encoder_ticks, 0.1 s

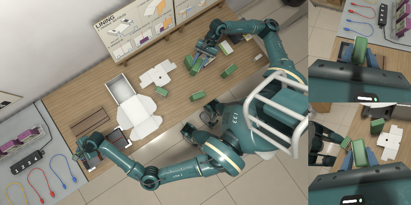R joints 60 48 -54 110 -71 81 -49, 395 -96 230, -18 66 -73, 96 26 0, 37. L joints 59 59 -44 64 -153 85 70, 536 661 200, 17 66 -73, 96 -26 -1, 37. Torso joints 414. Base. Camera 331 324 1267, 10 -11 -99, -74 -67 0
2736,2597,1438,3300,1239,2965,1489,37,2719,2722,1546,2774,312,3011,2842,37,414,0,0,2048

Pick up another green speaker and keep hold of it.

2736,2598,1439,3300,1240,2965,1488,0,2710,2712,1544,2735,308,2971,2840,0,414,0,0,2048
